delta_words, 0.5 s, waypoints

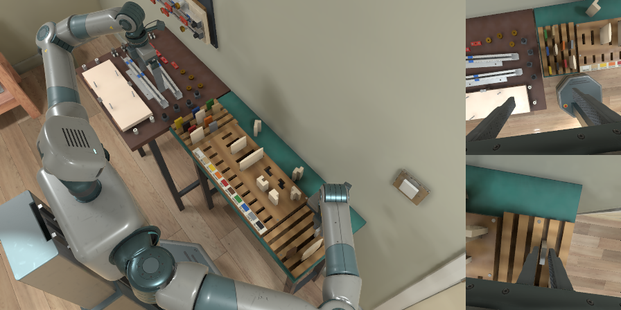R 225 1175 432, 0 100 0, 60 0 -80, 22. L -356 928 935, 0 100 0, 60 0 -80, 128. Base. Camera 1200, -5 84 53, 100 6 0

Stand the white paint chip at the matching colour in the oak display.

R down 4 tipaway 0 L right 0 B500500500
